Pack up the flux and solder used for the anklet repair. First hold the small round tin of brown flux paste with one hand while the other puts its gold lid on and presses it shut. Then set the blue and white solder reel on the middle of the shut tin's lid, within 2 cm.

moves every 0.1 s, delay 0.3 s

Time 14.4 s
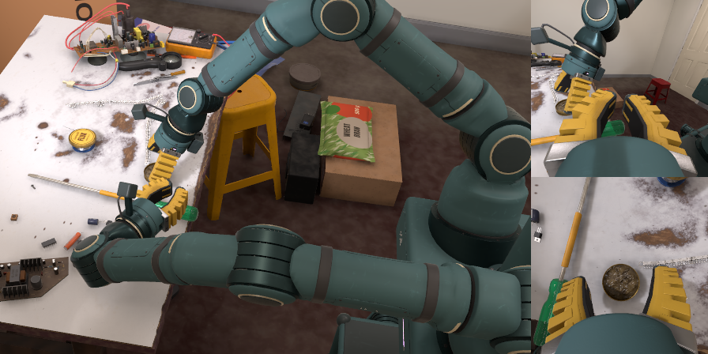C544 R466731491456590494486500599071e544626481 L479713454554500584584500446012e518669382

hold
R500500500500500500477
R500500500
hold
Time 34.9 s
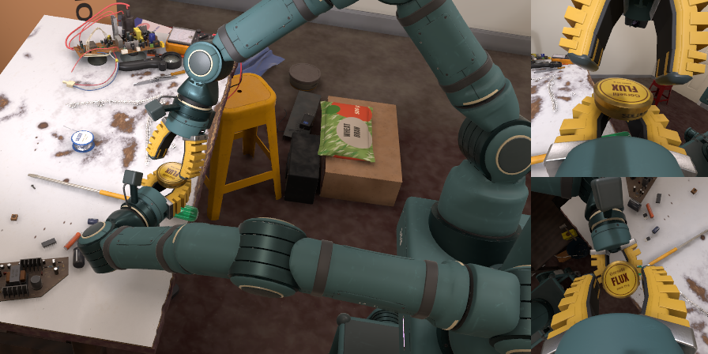C544 R478699460472589465421500561064e561606478 L480713462553500585585500447010e518670386

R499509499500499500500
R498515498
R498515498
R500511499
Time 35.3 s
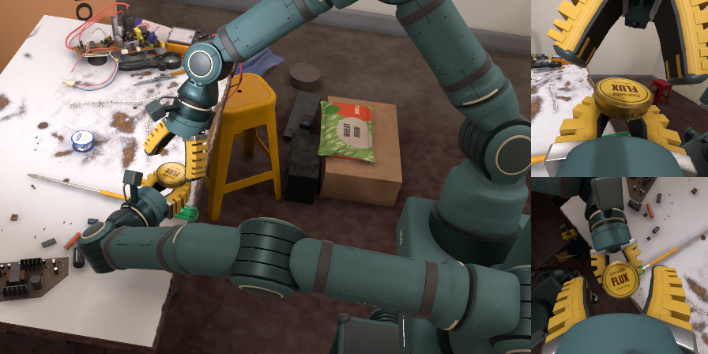C544 R478699460472589465421500561070e560606479 L480713462553500585585500447010e518670386

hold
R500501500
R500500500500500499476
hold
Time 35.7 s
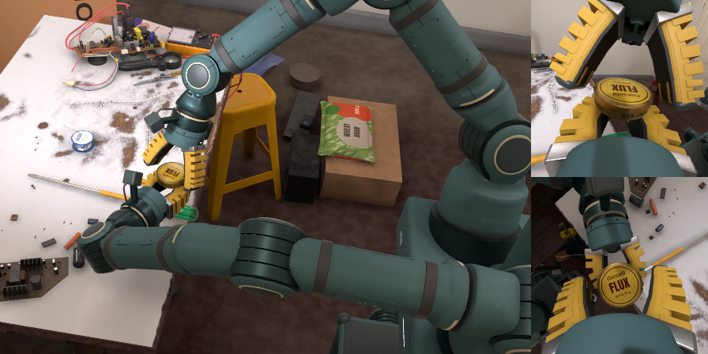C544 R478705459473589464420500561070e558609479 L480713462553500585585500447010e518670386

R500500500500500500500
hold
hold
hold
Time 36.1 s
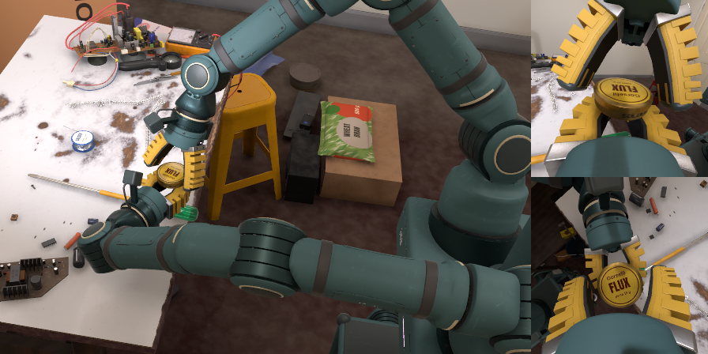C544 R478705459473590465420500561061e557609479 L480713462553500585585500447010e518670386

hold
R500497500
R500494500500500500490
R500488500
R500482500
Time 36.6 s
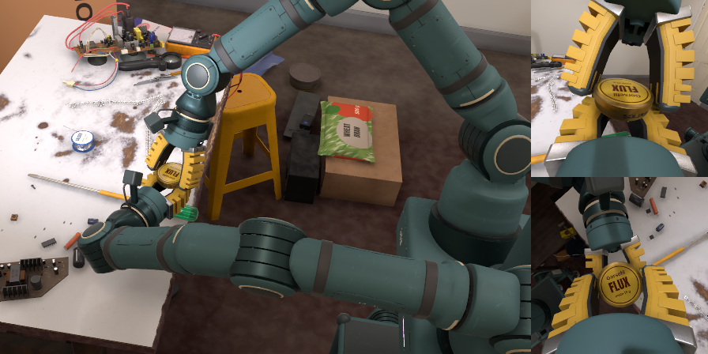C544 R478705459473590464420500561054e557609479 L480713462553500585585500447010e518670386

R500485500
R500493500
hold
hold
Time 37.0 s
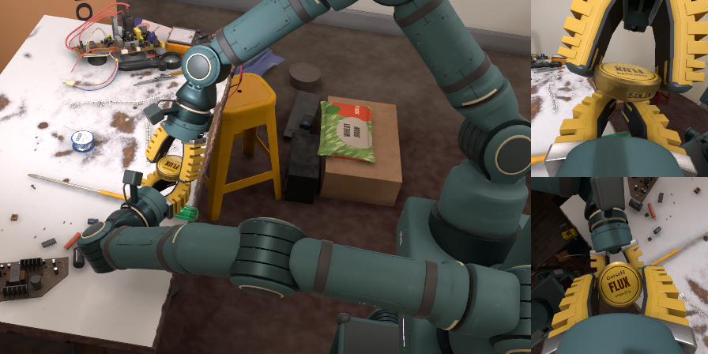C544 R478699459473589465420500561054e560607479 L480713462553500585585500447010e518670386

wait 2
R498501506500505500500 L499500492
R495501513500510500500 L498500484
R493501520500513500500 L497500482
R492502524500516500500 L497500485
